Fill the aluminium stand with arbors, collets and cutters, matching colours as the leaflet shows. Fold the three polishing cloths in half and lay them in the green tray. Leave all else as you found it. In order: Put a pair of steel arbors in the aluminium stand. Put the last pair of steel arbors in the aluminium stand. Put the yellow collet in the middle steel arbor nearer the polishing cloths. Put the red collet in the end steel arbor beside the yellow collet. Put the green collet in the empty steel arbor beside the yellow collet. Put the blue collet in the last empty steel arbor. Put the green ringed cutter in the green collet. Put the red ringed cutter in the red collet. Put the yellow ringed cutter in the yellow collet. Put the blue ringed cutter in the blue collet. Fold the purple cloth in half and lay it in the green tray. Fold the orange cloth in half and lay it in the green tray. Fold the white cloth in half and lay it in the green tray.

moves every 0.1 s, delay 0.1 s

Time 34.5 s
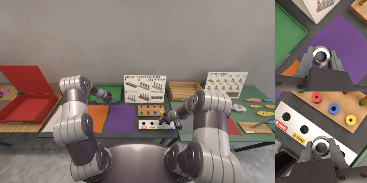C548 R549679334472592528571500570036e557562292 L446669376540588525554500416035e435567318 E500548

R500507497
R500508498
R500507498
R500504498500501500500
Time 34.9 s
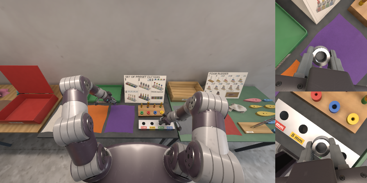C548 R549683334472592528571500570036e557565292 L446669376540588525554500416035e435567318 E500548

hold
R501499498500500500500
hold
R500498499
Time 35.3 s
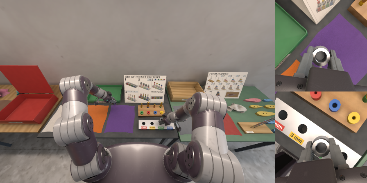C548 R549684334472592528572501570036e557566293 L446669376540588525554500416035e435567318 E500548

hold
R500498498
R500499498
R500501498
R501502498
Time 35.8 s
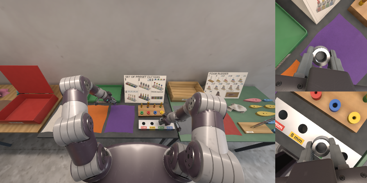C548 R549684334472592528572501570036e557566293 L446669376540588525554500416035e435567318 E500548

R501503499
R500503499
R500503498
R500502498
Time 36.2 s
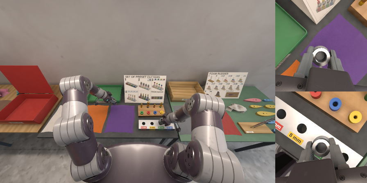C548 R549686334472592528572501570036e557568293 L446669376540588525554500416035e435567318 E500548

R500503498
R500503499
R501503499
R500502498
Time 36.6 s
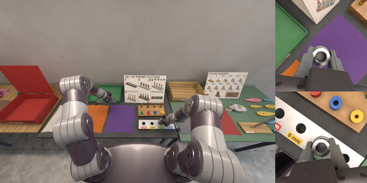C548 R549688334472592528572501570036e557570294 L446669376540588525554500416035e435567318 E500548

R500502499
R500502499
R500503498
R501503498
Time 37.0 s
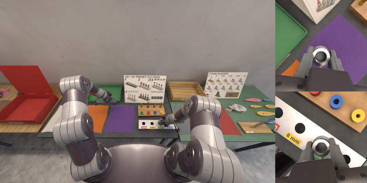C548 R549690333472592528572501570036e557571294 L446669376540588525554500416035e435567318 E500548

R501503499
R500503499
R500503498
R500502499
